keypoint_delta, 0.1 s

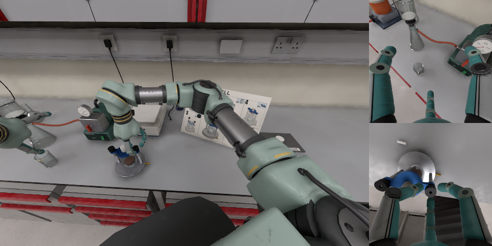R -208 413 331, 0 100 0, 92 0 -38, 34, tips 0 -25 146, 22 13 146, -21 12 146. L -566 313 319, -49 58 65, 51 -41 75, 142, tips 0 82 147, 71 -41 147, -71 -41 147. Base. Head -24 40. Camera 553, 0 65 76, 100 0 0

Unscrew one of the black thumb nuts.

R499503500528501523474500476t500503501i497498501m502498501 L500500500 B500500500
